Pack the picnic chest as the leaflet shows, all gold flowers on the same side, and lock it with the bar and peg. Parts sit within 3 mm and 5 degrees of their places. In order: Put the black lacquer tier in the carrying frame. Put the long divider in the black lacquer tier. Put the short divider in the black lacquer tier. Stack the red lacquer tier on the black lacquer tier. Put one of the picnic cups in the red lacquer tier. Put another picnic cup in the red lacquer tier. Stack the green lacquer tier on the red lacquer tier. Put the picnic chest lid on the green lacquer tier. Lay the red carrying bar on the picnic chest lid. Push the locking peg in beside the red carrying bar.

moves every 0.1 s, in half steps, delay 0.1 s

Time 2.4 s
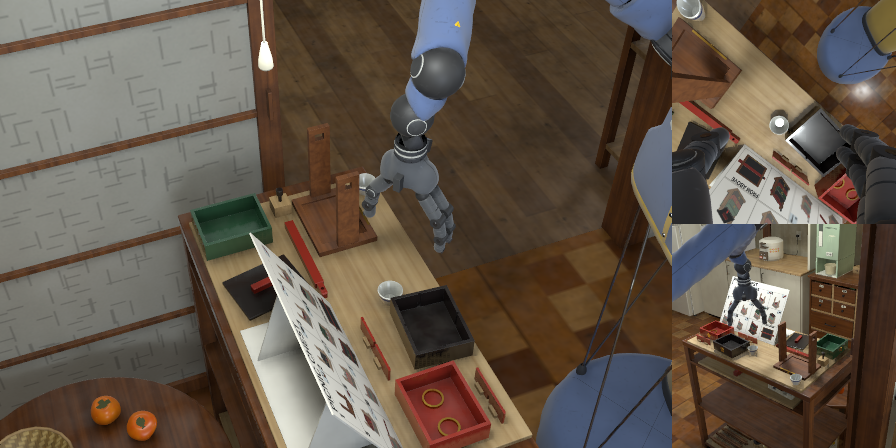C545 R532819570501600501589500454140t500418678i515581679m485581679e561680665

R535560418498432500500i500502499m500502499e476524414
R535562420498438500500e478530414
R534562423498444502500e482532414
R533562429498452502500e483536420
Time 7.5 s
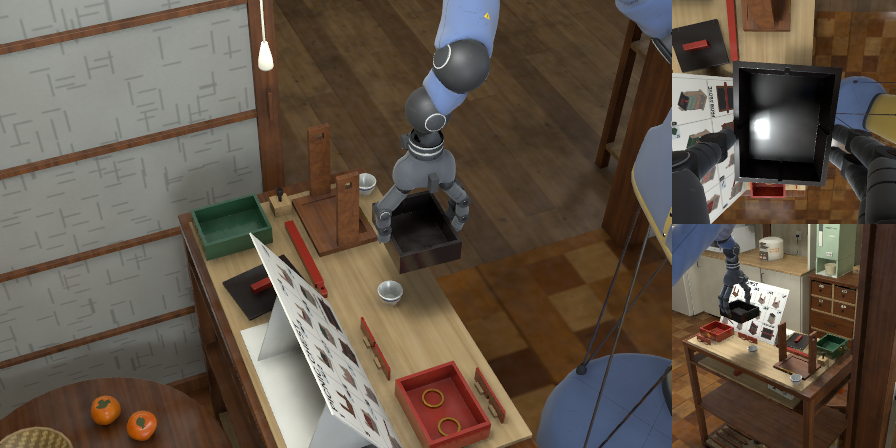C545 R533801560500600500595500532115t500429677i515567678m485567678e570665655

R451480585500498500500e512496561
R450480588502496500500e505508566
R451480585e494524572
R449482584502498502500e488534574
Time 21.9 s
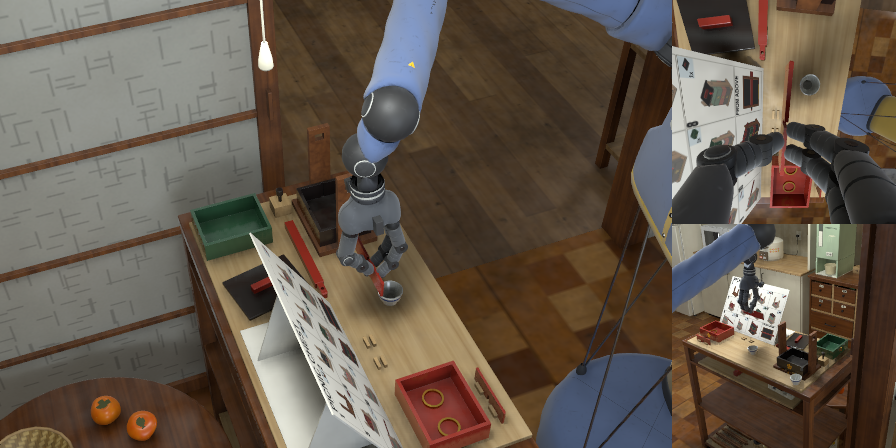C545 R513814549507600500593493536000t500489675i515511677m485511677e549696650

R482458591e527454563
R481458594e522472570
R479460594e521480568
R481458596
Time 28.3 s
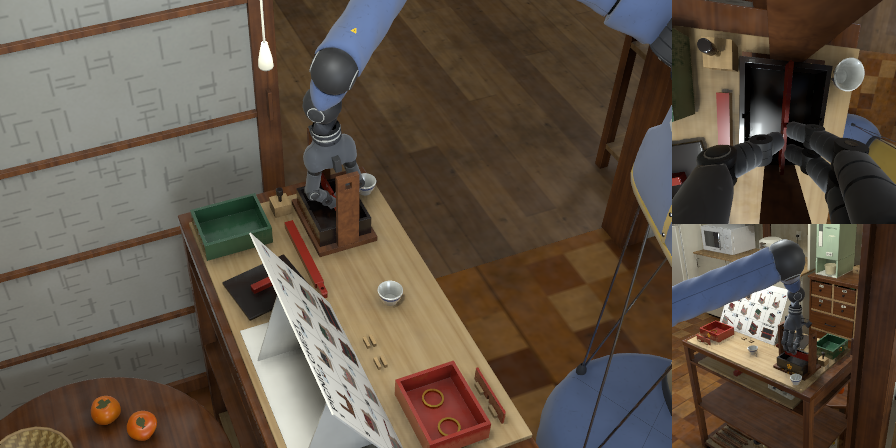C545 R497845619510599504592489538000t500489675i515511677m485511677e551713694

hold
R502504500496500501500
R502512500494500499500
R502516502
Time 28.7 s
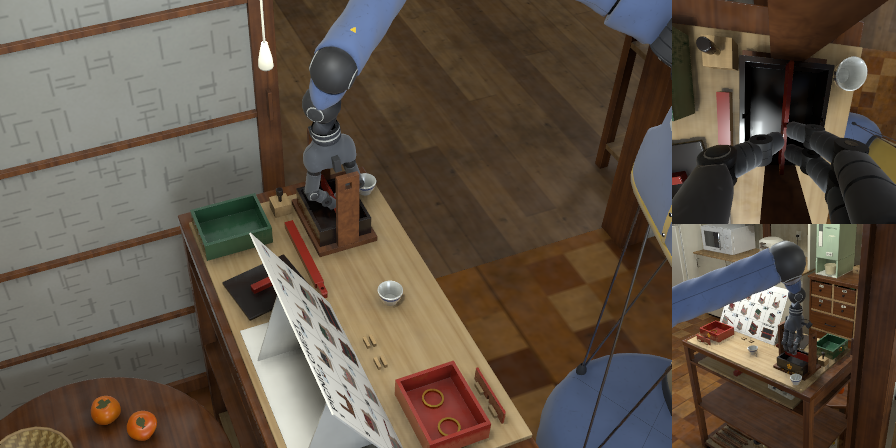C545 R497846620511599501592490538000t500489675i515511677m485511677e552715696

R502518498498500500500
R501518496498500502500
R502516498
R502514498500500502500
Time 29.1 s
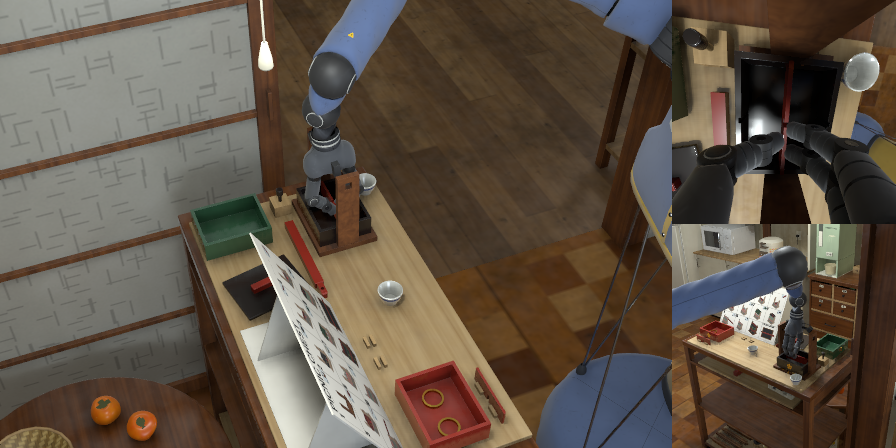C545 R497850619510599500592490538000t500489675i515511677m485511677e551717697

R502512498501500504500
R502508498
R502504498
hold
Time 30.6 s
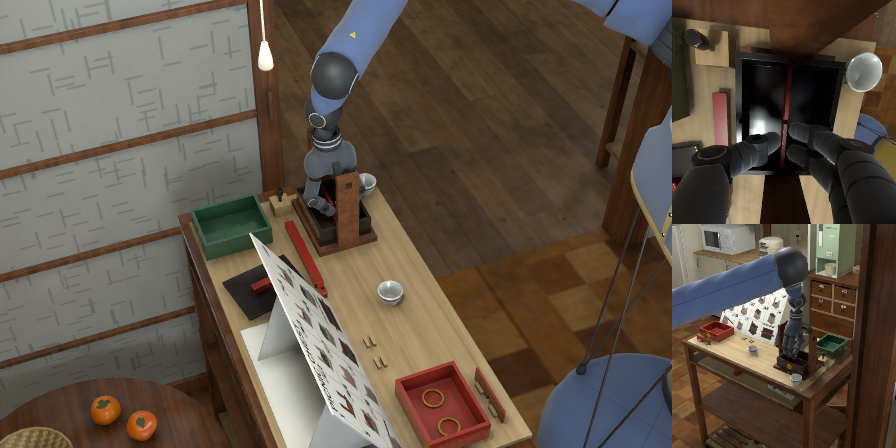C545 R497849619509600500592492538009t500484675i515515677m485515677e552716698

R502426498i500502501e514460500
R502406498t500498501m500501500e518452500
R504396499m500501500e522450501
R504390497e524446499
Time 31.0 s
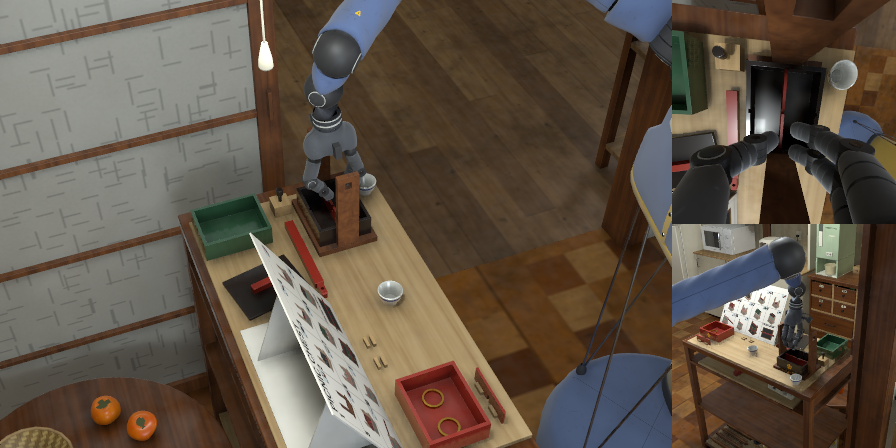C545 R497835619508600500592492538013t500482676i515517678m485517678e555708699

R504390497500500500500e524448499
R505396493e522454497
R509408489500500502500e519458493
R519424473e514464488
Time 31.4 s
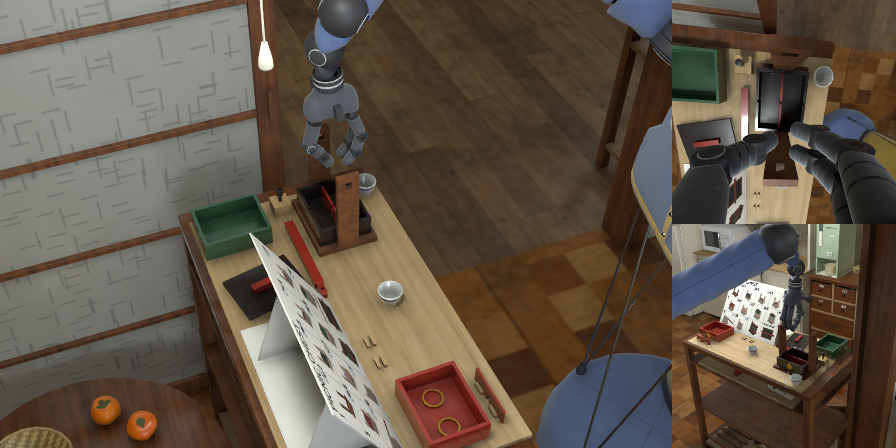C545 R497812619508600499592493538014t500481677i515517678m485518678e561696700

R530446455500500502500e508474483
R540480438500500502500
R546504425500500502500
R551522416498500502500
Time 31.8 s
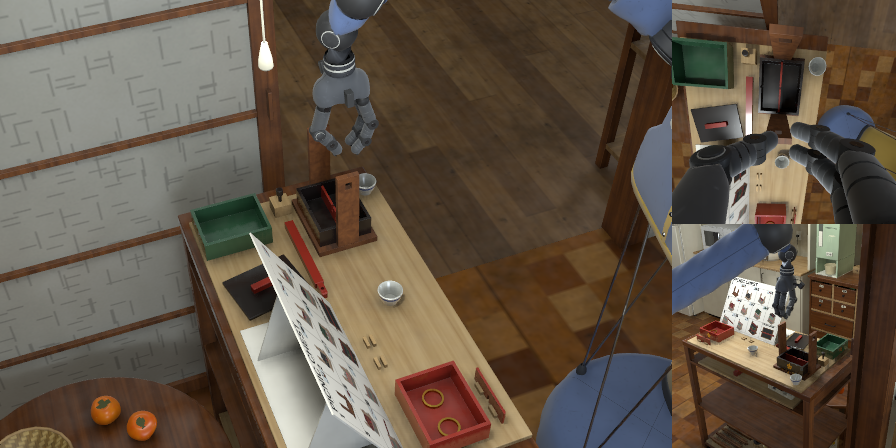C545 R504801608505600499592496538014t500481677i515517678m485518678e563690695

R553530414497500505500e478516469
R557536413499502504500e477516463
R558536411499502506500e474518457
R556536411497500506500e473520453
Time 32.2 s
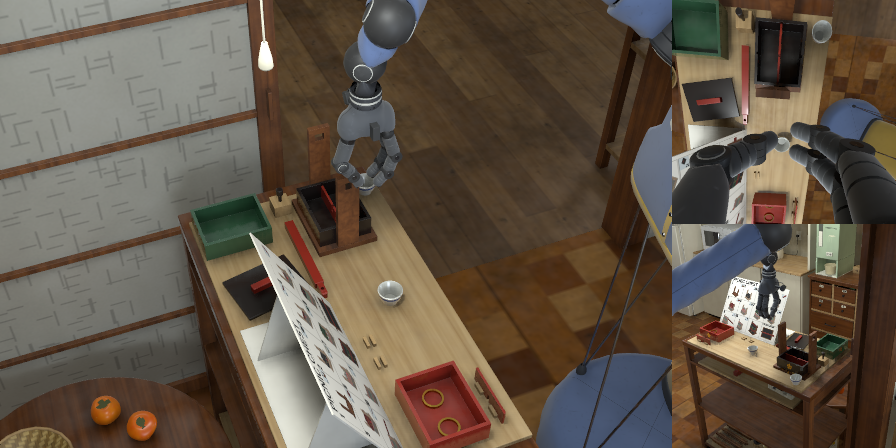C545 R514807592502600499593498538014t500481677i515517678m485518678e559692688

R554534412497500505500e473520451
R557534413497500505500e472522443
R555534414497500505500e473522439
R557536413497500505500e477522433
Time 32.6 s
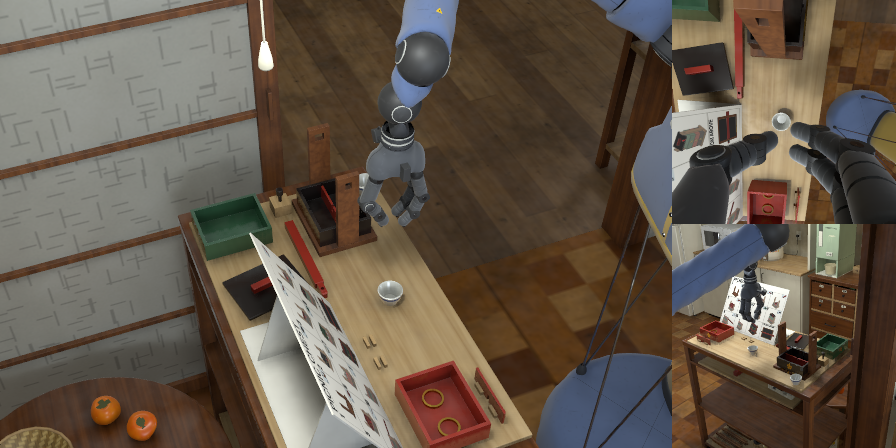C545 R527816570497600497593504537014t500481677i515517678m485518678e552695671

R555534414497500506500
R557536413497500506500
R555536414497500505500
R555534414499500504500e484520413
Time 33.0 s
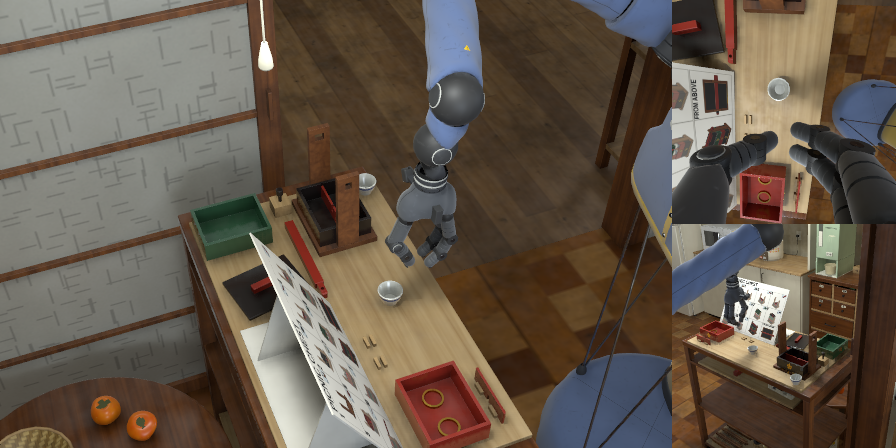C545 R539825551493600496593508537014t500481677i515517678m485518678e548700654

R557534413499500506500e489518407
R556536411497500506500e493522406
R555536414497500505500
R555534414499500504500
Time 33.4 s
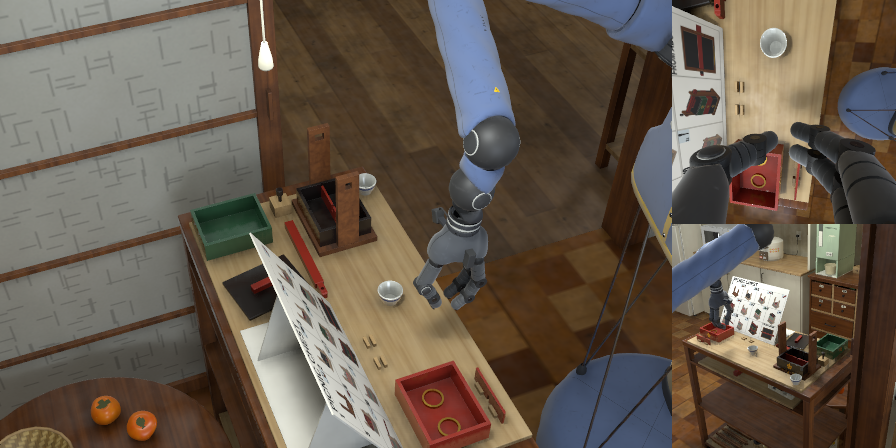C545 R551833532489599495592512537014t500481677i515517678m485518678e546704632

R555534414499500504500
R556536411497500505500
R555536414497500505500e513530401
R552536420499500504500e517528405
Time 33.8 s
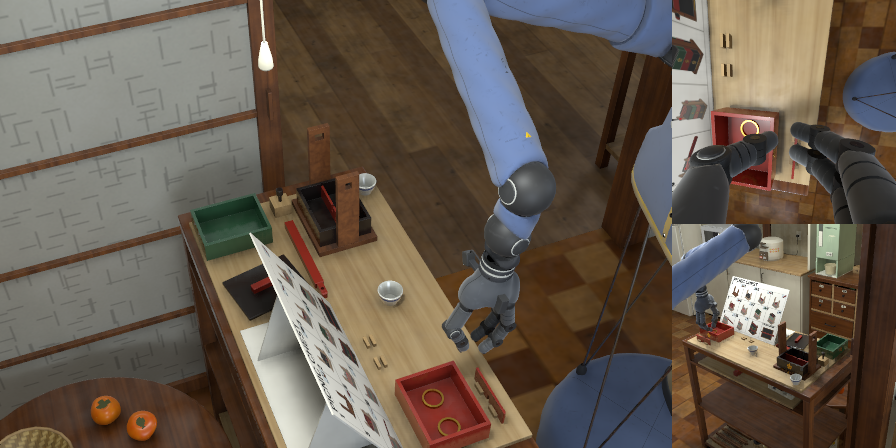C545 R563841513486599494592515536014t500481677i515517678m485518678e548710609

R547536429e517532415
R533532449498500502500
R518526471
R509514491
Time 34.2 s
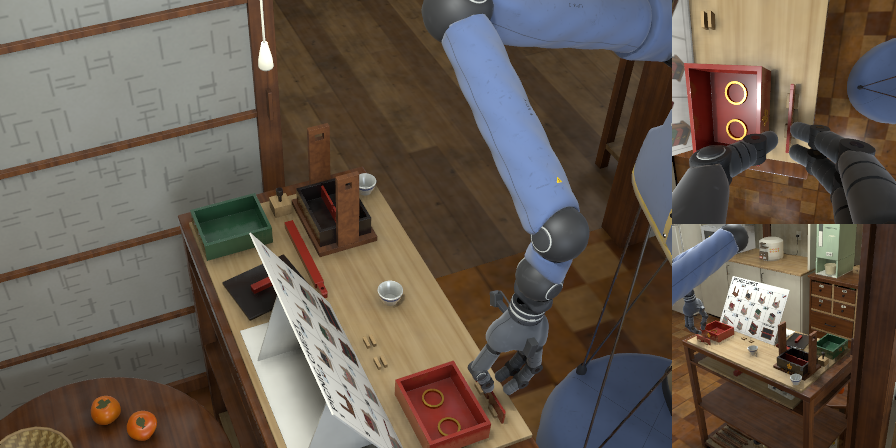C545 R571849500484599494592517536014t500481677i515517678m485518678e551715595

R504502499
hold
hold
hold
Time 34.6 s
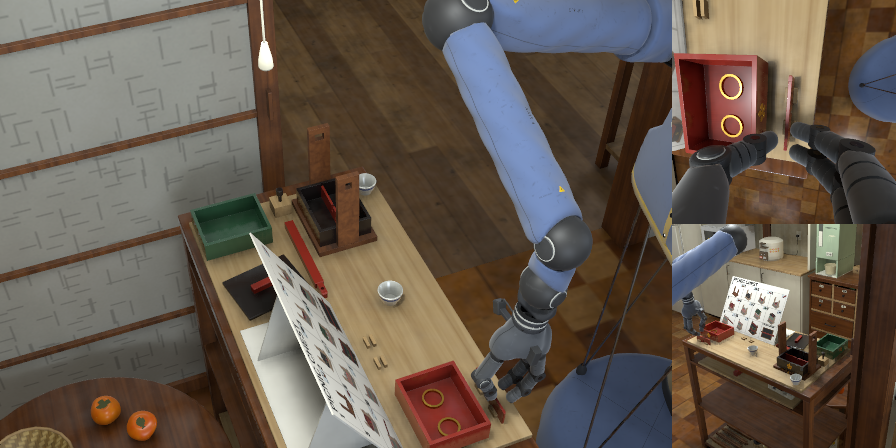C545 R571850499484599493592517536014t500481677i515517678m485518678e551716595

hold
R500498500
hold
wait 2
R502516498
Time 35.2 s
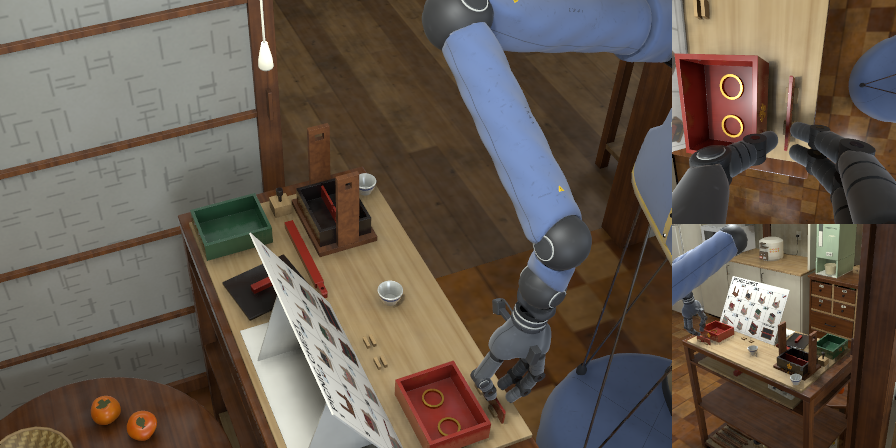C545 R571850499484599493592517536014t500481677i515517678m485518678e551716595

R504532497
R504532497500502502500
R502524500
R502512500
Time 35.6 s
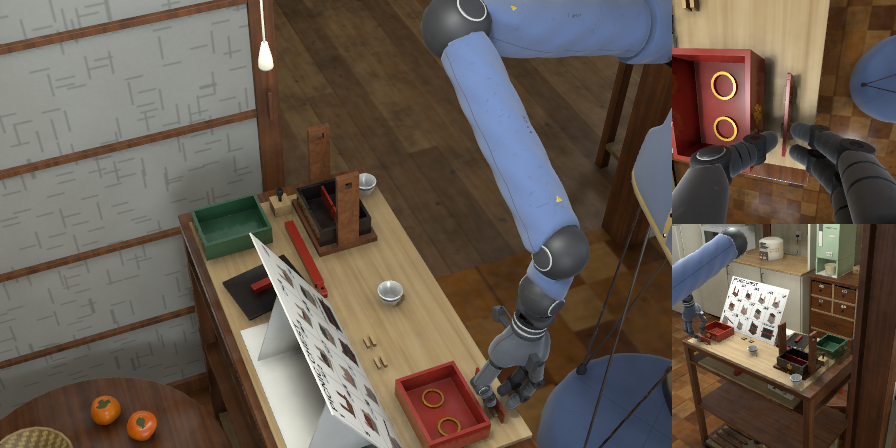C545 R571856499484598494592518536014t500481677i515517678m485518678e551721593

hold
hold
hold
Rt500504500i500497500m500496500
Rt500505500i500496500m500495500
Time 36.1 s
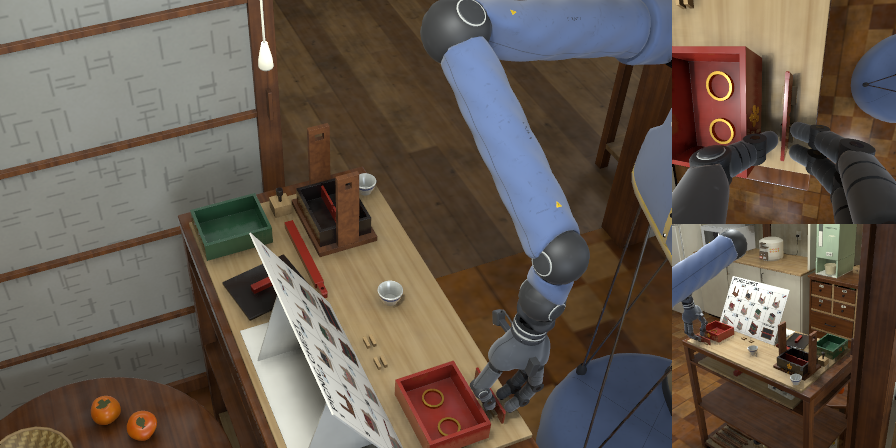C545 R571857499483598494592518536014t500481677i515517678m485518678e551721592

Rt500505500m500495500
Rt500505500i500496500m500495500
Rt500505500i500496500m500495500
Rt500500499i500496500m500499500
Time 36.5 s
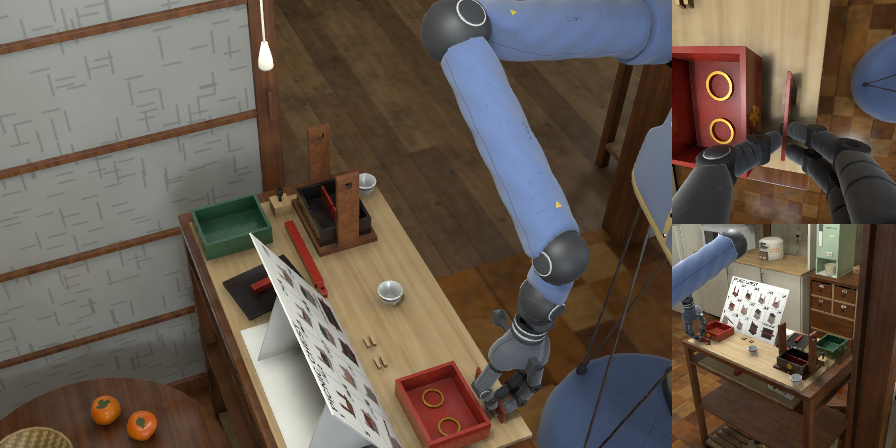C545 R571857499483598494592518536003t500487677i515513678m485512678e551721592

Rt500504498i500498499m500497498
Rt500512495i500493497m500491496
Rt500519491i500489494m500486494
Rt500519491i500487494m500485494
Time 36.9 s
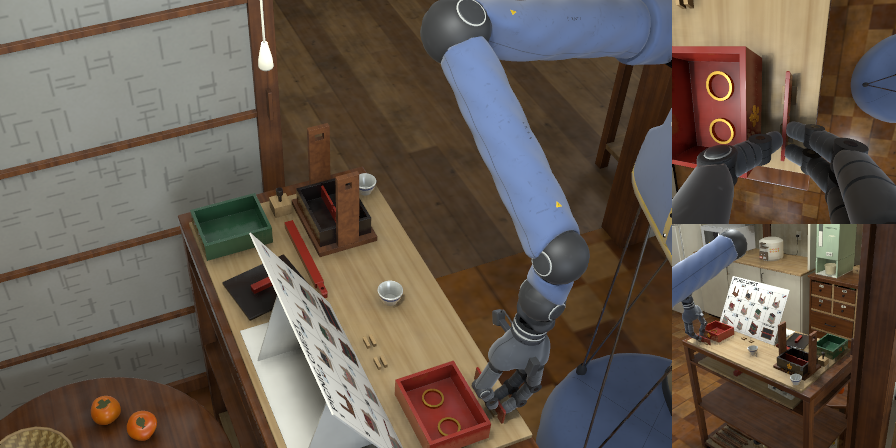C545 R571857499484598494592518536001t500488676i515512678m485512678e551721593

Ri500486494m500484493
R500496500
R500492500
R500482500
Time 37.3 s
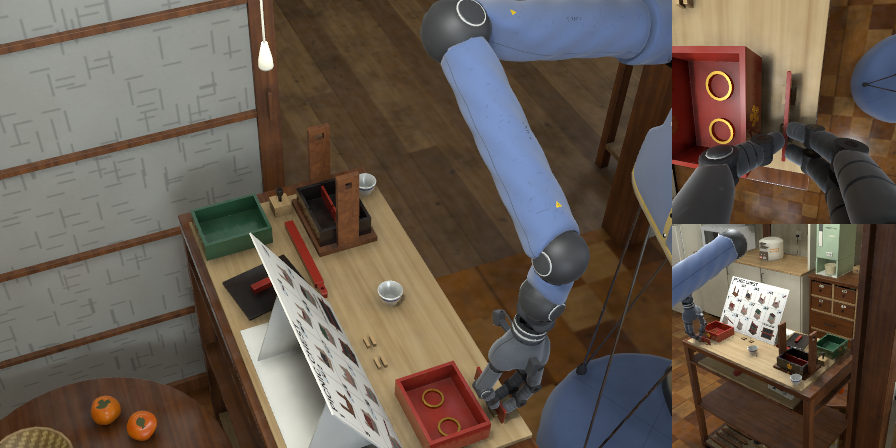C545 R571857499484598494592518536000t500489676i515511677m485511678e551721593

R502470500
R500454502
R497440506500502500500e507460519
R487432522502508498500
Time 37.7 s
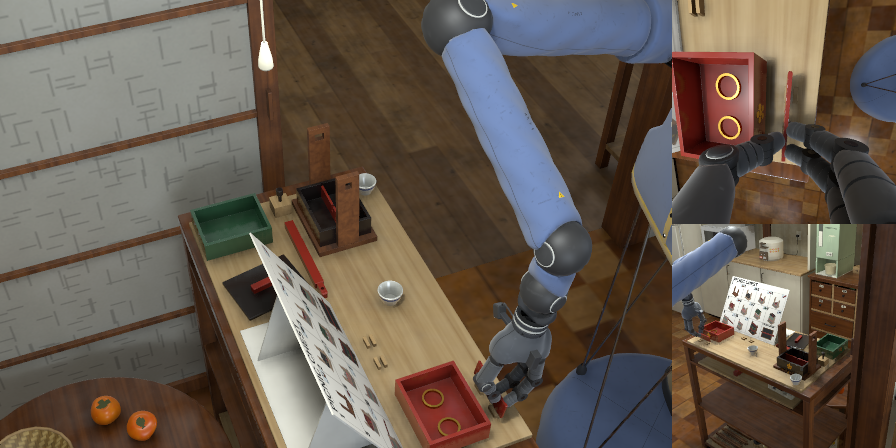C545 R571851499483598493592518536000t500490676i515512677m485511678e551717594

R475434542502512498500
R462442562502518498500
R454454575501522496500
R446462580501526496500e484480587
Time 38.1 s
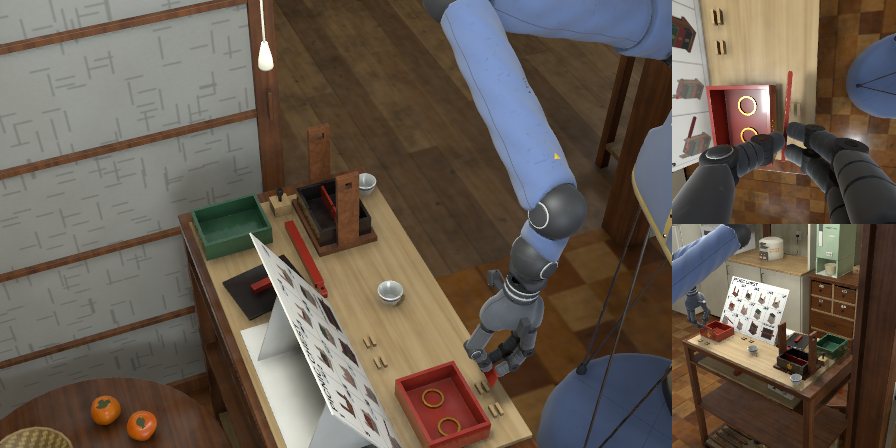C545 R566837508484599495595516527000t500490676i515512677m485511678e550708606

R445464582501528496500e488482586
R447466582501530496500e490486586
R447468584501532494500
R445466582501532494500e503472580
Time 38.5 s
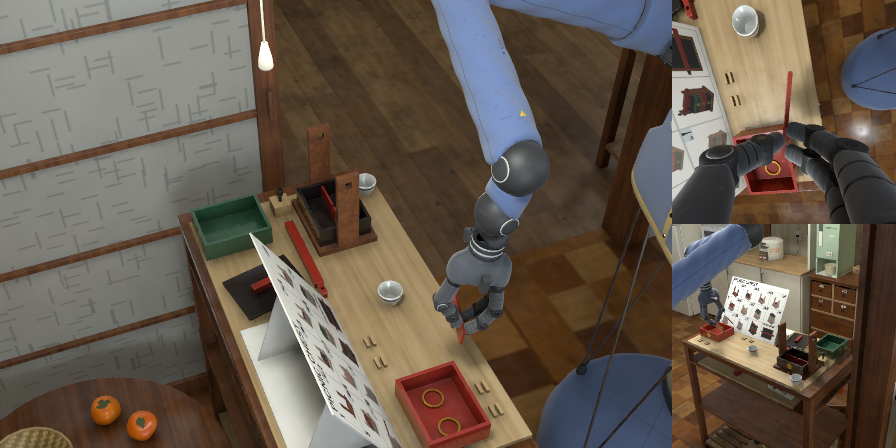C545 R553830526487599498599513506000t500490676i515512677m485511678e547703626

R445466582501534496500e516454572
R446464580501536496500e512466575
R446466580501536494500e505490580
R443466583499536494500e504500584
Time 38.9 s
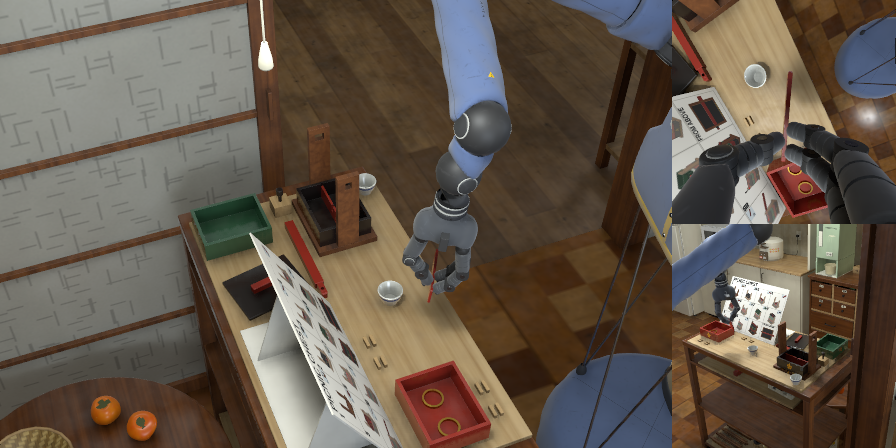C545 R541823545491600501598509481000t500490676i515512677m485511678e549696645

R445468582499536494500e505502582
R447466582499538494500e518480570
R446466580499538496500e527466563
R447464582499536496500e523480567
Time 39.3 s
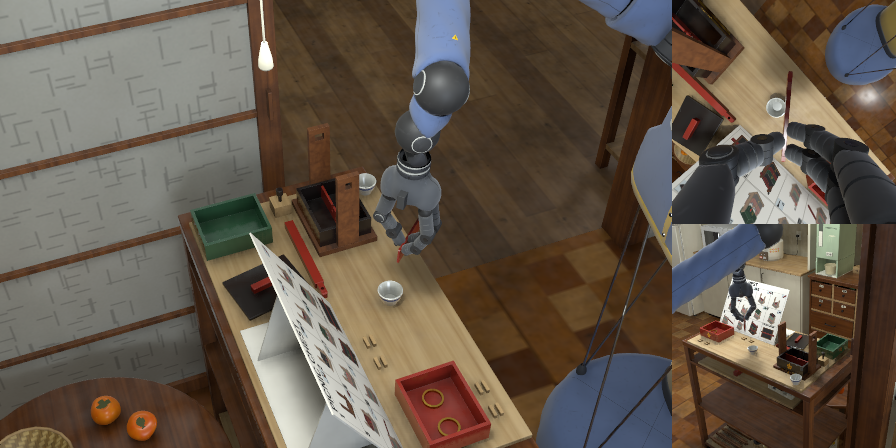C545 R528816564497600502589504454000t500490676i515512677m485511678e552694663

R447466584497536496500e516500572
R445466584497536496500e514506573
R445466584497534496500e515506567
R445466582497532496500e516506560
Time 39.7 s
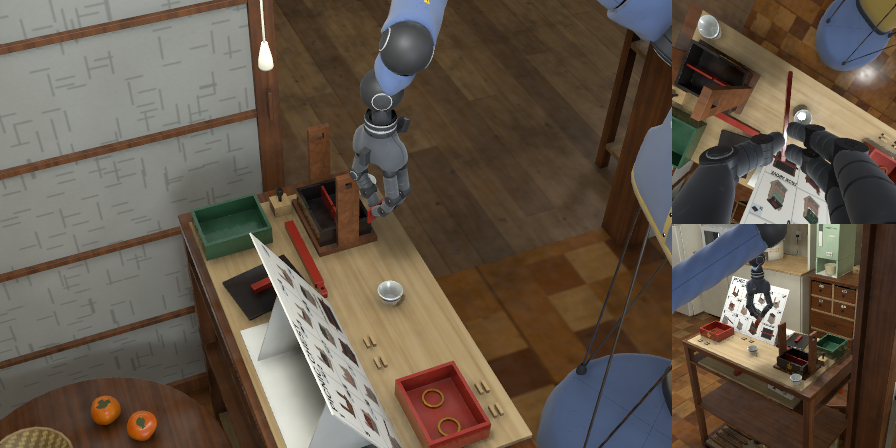C545 R516809582500600500572500431000t500490676i515512677m485511678e556691680

R446466580498530498500e518506556
R447466582498530498500e519500552
R447466582498528498500e527478537
R447466582498524498500e528476530
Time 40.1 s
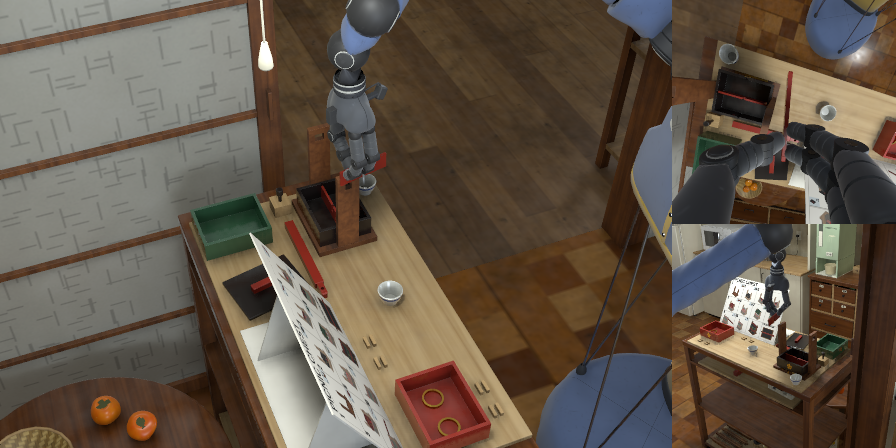C545 R503802601503600497554496416000t500490676i515512678m485511678e561691693

R448472580498522500500t500516492e519496532
R455490571500518500500e506512527
R463506556500512500500e499518520
R480522529
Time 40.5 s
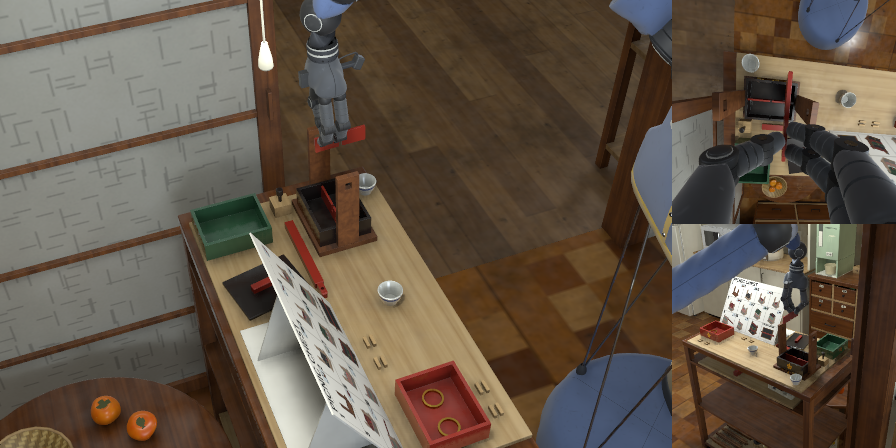C545 R492797619503600494539493408000t500490676i515512677m485511678e566689700

R497528506502502502500
R504518497
hold
hold
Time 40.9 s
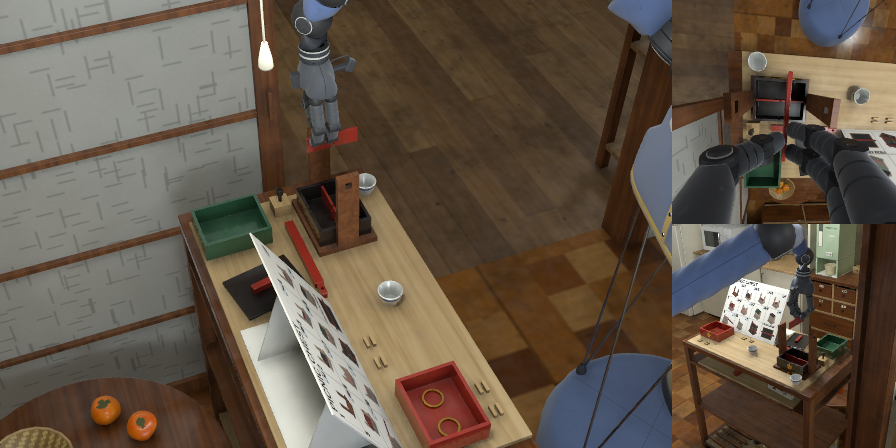C545 R489803623503600494536494407000t500490676i515512677m485511678e565692702

hold
hold
hold
R504496497
hold
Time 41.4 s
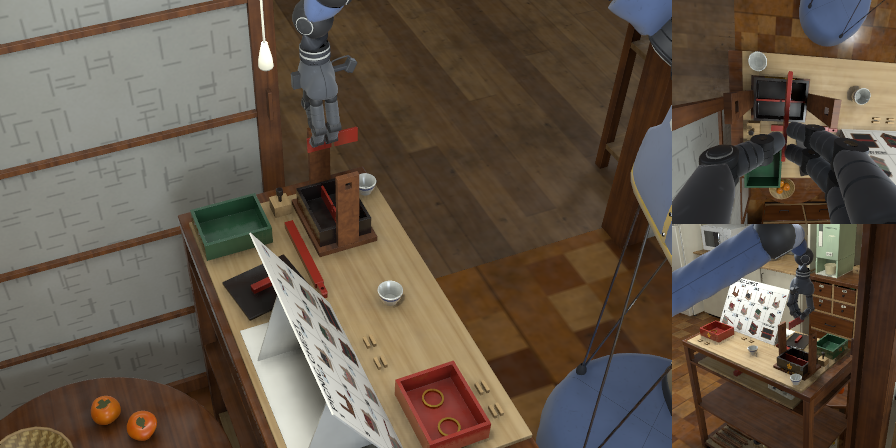C545 R489802623503600495536494407000t500490676i515512677m485511678e565692702

Rt500516493i500485493
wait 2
R501508496505498495500
R501522496511496492500
R501542494509498495500
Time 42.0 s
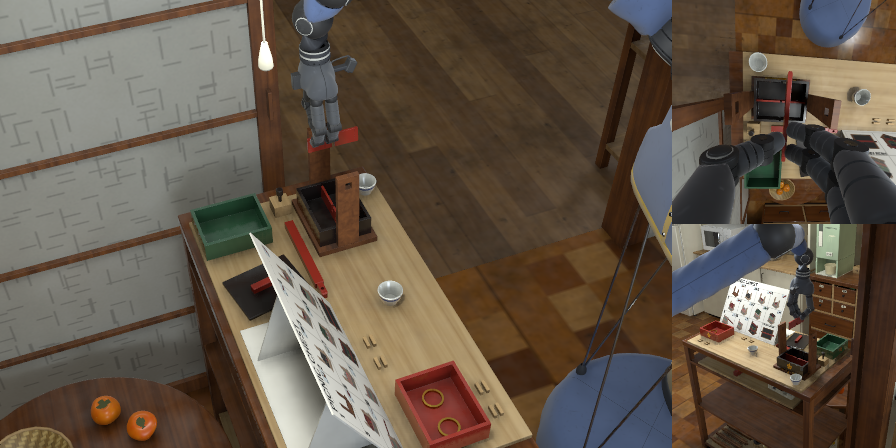C545 R489804623505600497537495407000t500490676i515512677m485511678e563692698

R502558498
R502574502e478540499
R502582500e476544499
R502588498e473552498
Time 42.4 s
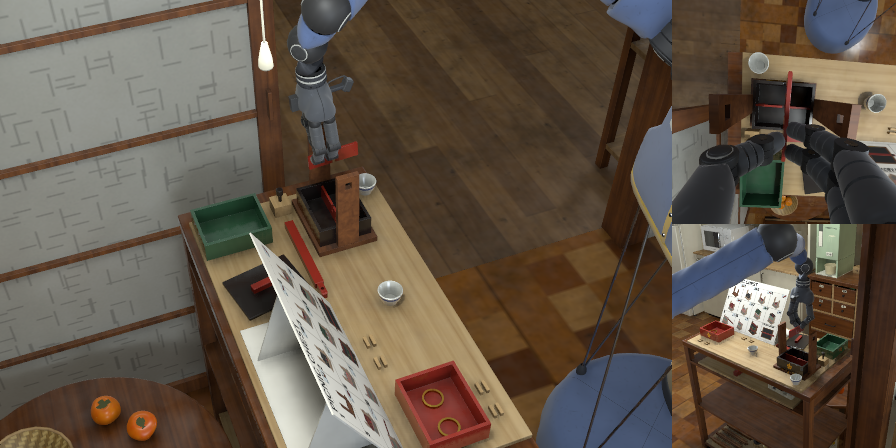C545 R489819623507600500538498407000t500490676i515512677m485511678e558700696

R501582496e476552499
R504568497e480546501
R504550497e486534502
R504532499
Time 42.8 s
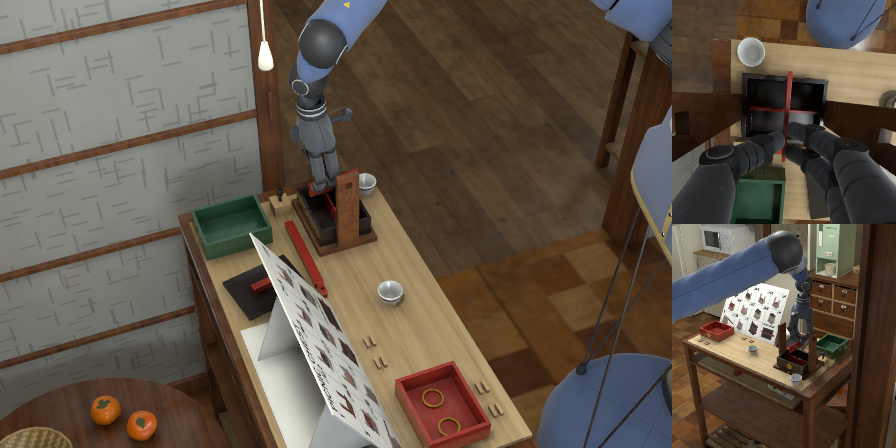C545 R489834622507600500538498407000t500490676i515512677m485511678e554707696

R502516500
R502508498
R502508498
hold
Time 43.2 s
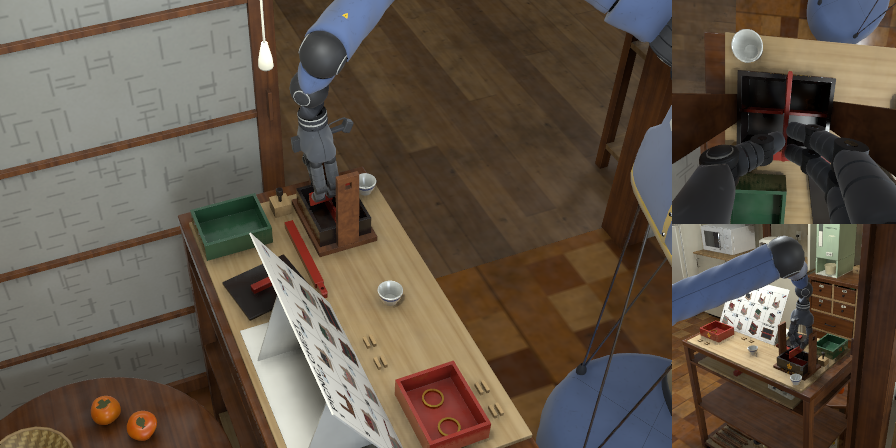C545 R489840622507600500538498407000t500490676i515512677m485511678e553710696

hold
hold
R504500499
R506506499502500498500
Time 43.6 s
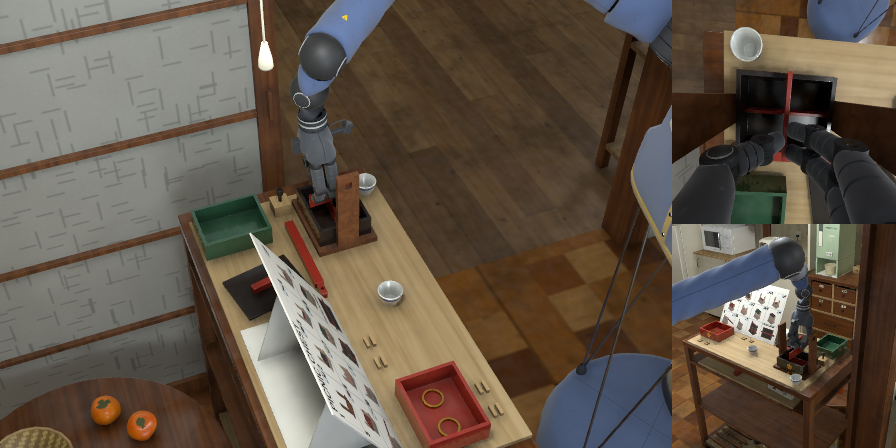C545 R489841623507600500538498407000t500490676i515512677m485511678e553711696

R504508499
R502506498
R500502498
R498502498500498502500
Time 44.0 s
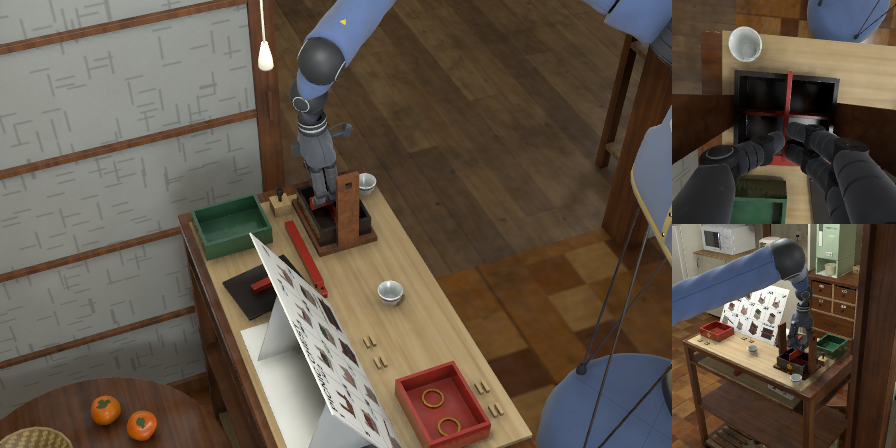C545 R489843623508600501538498407000t500490676i515512677m485511678e552712695

R498502498
R500500498500498500500
R502500498498498502500
Re498522516
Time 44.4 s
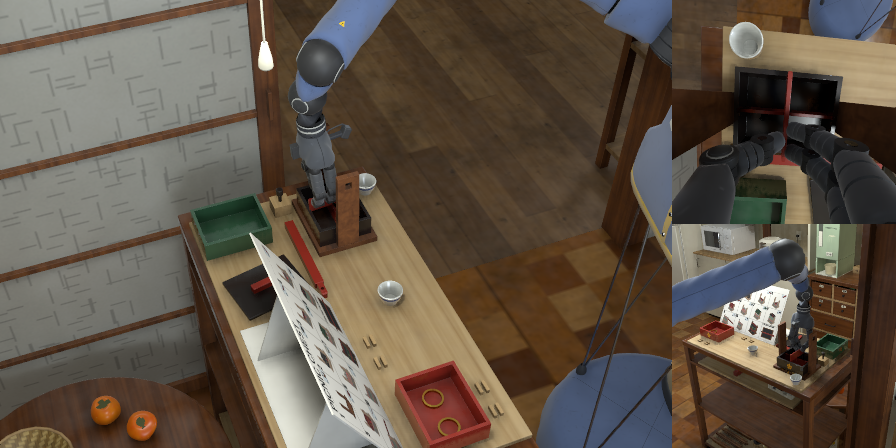C545 R488844623507600501539498408000t500490676i515512677m485511678e552712695

R504498499499502504500
R504498497500506502500e496528513
R504498497500508502500
R501500496500508502500
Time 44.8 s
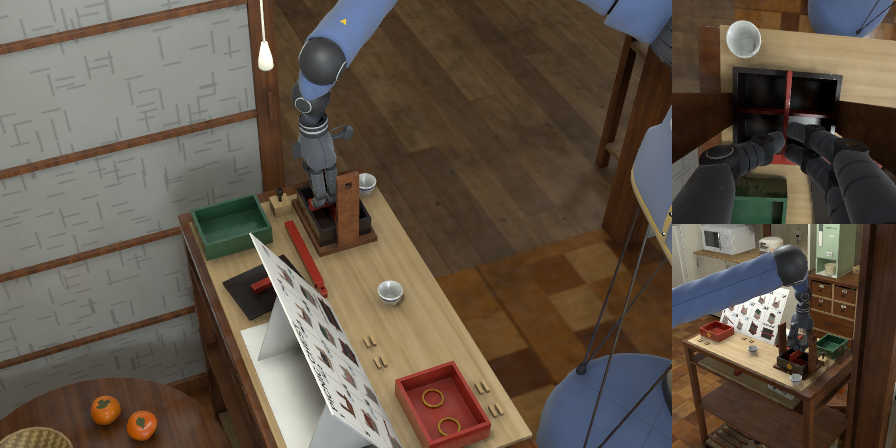C545 R488844622505600500536498407000t500490676i515511677m485511678e552717699

R504498497498500502500
R506498499499494504500
hold
hold
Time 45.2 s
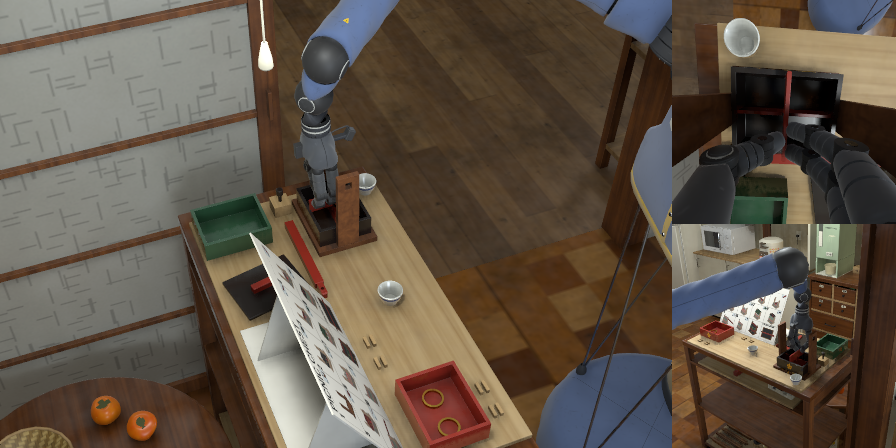C545 R489845623503600499537498407000t500490676i515511677m485511678e553717701

R500498498500498500500
hold
hold
R504502499498502502500
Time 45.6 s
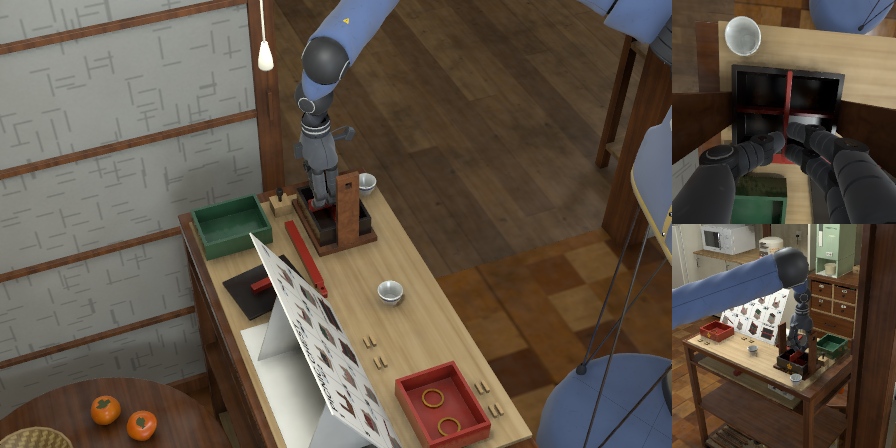C545 R489845623503600499538498407000t500490676i515511677m485511678e553717701

R506506499497502505500
R504510497
R501510496
R501510496
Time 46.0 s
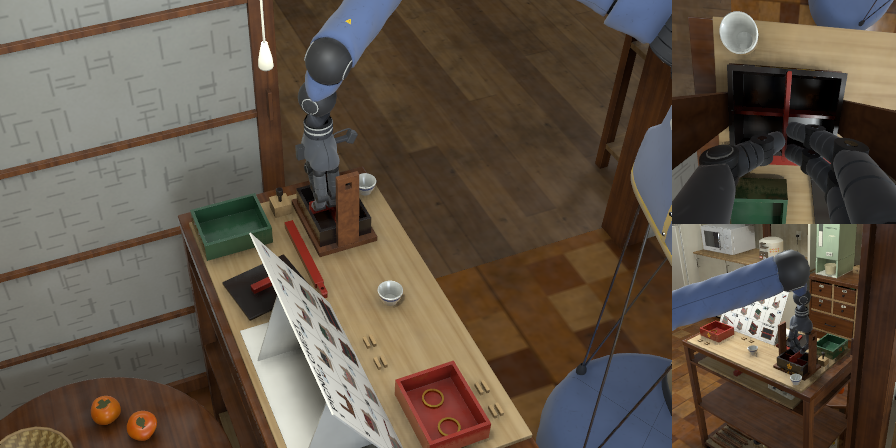C545 R489847622501600497537497407000t500490676i515511677m485511678e553718703

R502508498
R502508498
R502506498t500515493i500485493m500483492
R502502498
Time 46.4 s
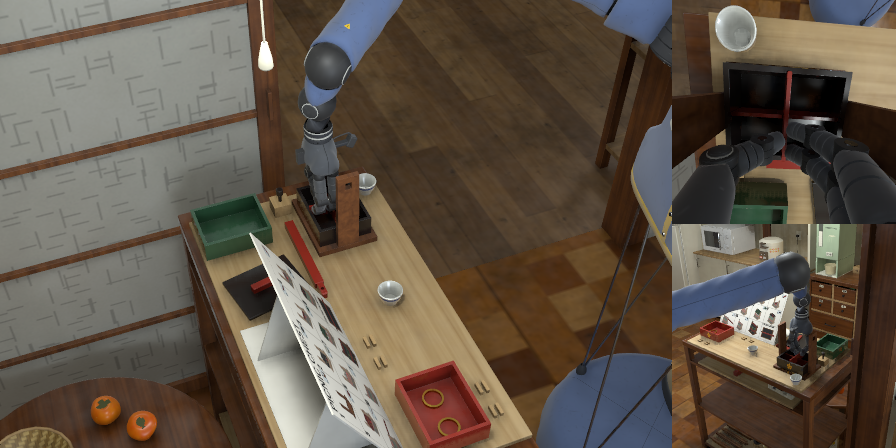C545 R489849622501600498537497407000t500490676i515511677m485511678e552720702

hold
hold
R504502497
R504508499498500500500
R504510499
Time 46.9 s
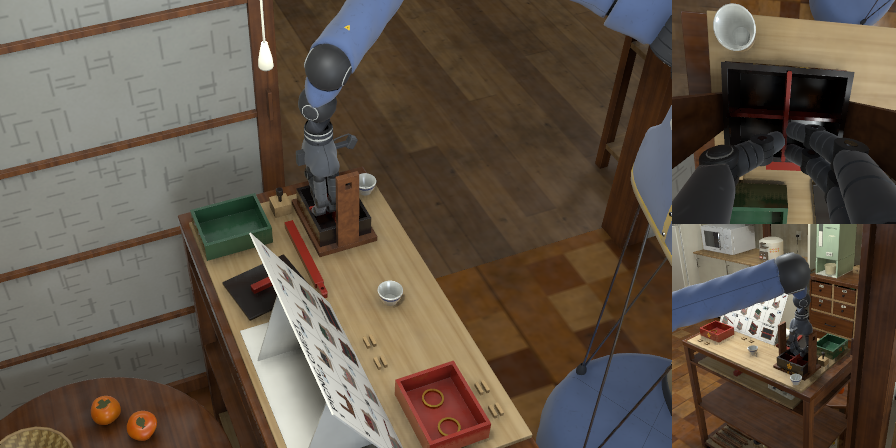C545 R489851622501600497537497407000t500490676i515511677m485511678e552721703

R504510499
R504508497
R502506498
hold
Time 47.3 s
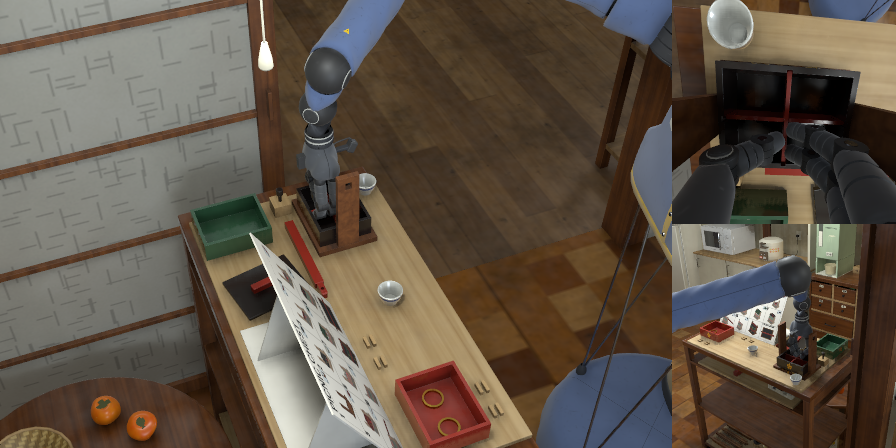C545 R489853622501600497537496407000t500490676i515511677m485511678e552723703

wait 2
Rt500508497i500492497m500491497
R502496498t500499500i500499500m500499500
Rt500498500i500501500m500501500
R502494500t500498500i500503500m500503500
R504486499t500497500i500504500m500504500e502492498
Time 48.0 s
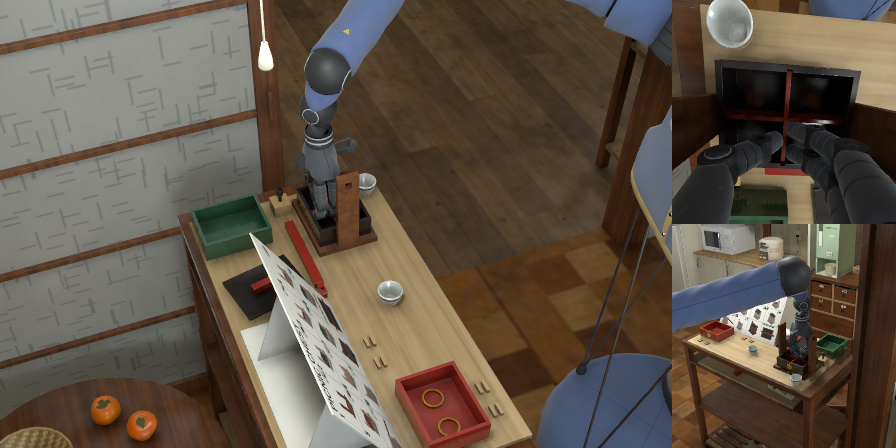C545 R489853622501600497537496407003t500487676i515513678m485512678e552723703

R502478498i500504500
R495464495
R487452492t500498500i500500499
R474440487i500499500
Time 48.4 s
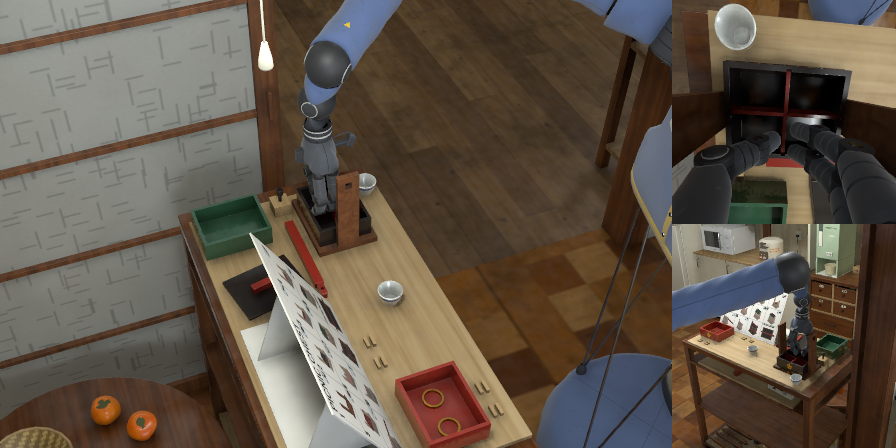C545 R488847622501600496537496407010t500484676i515517678m485516678e553720703

R463432483t500498500m500501499
R466424485i500501501e497466466
R476424487m500501500e502462471
R489450493t500499500
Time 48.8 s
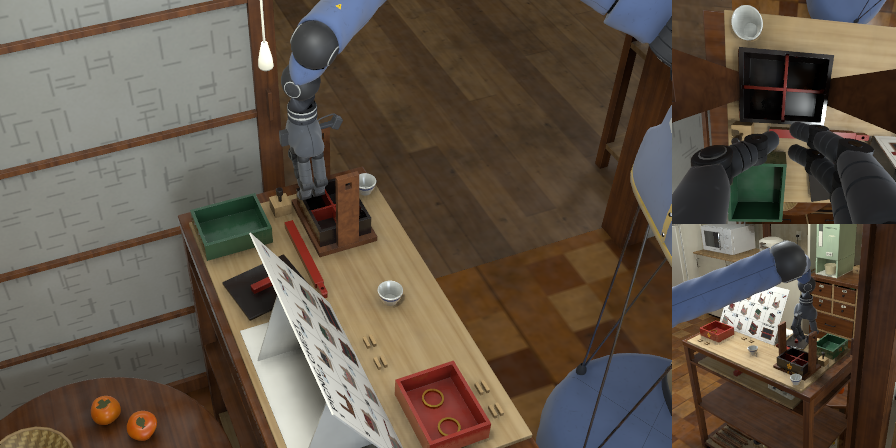C545 R480833619501600496537496407012t500482677i515516678m485516678e553713698

hold
hold
hold
hold
